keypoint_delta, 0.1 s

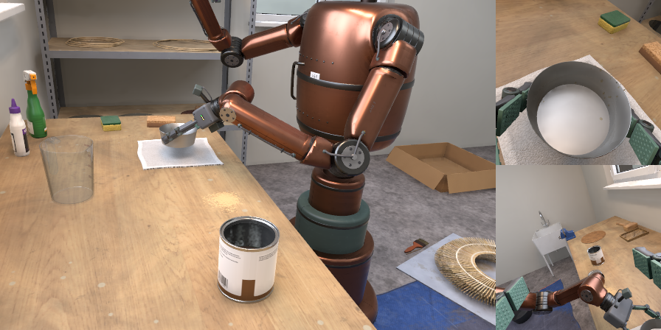R -82 20 1345, 20 18 -96, -98 8 -18, 138. L -196 438 1217, -71 60 37, 46 0 89, 116. Camera 1391, 3 40 92, 100 -6 0

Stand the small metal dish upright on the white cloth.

R501499500499501500499501500 L495529513497499493505499508
